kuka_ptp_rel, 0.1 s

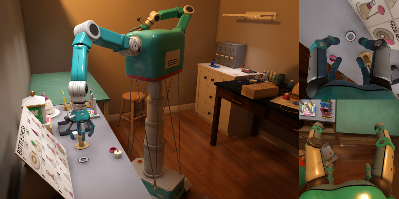R joints -2 124 37 143 -62 40 -34, 309 -188 464, 49 48 -73, 35 -87 -34, 126, tips 0 -73 123, 72 0 123, 0 72 123, -72 0 123. L joints -16 114 -94 85 35 30 -66, -95 756 132, -6 8 -100, 49 87 4, 58, tips 0 36 123, 36 0 123, 0 -36 123, -35 0 123. Torso joints 543. Base. Camera -896 1397 664, 53 -78 -34, -83 -56 1

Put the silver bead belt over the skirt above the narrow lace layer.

L: PTP_REL {A1 0.45, A2 -2.33, A3 0.53, A4 -0.60, A5 0.47, A6 -0.99, A7 1.94}
L: GRIP(58.5)
